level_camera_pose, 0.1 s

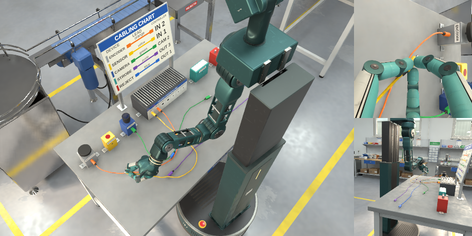R -211 1222 568, -75 66 8, -23 -37 90, 4, tips 0 -8 149, 9 5 153, -12 7 150. Base. Camera 1311, 0 82 58, 100 0 0
R447806392425566508477463590004t500500500i500500500m500500500 B500500500

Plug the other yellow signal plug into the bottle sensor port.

R443805400427565519491463592013t500522485i499500500m531482473
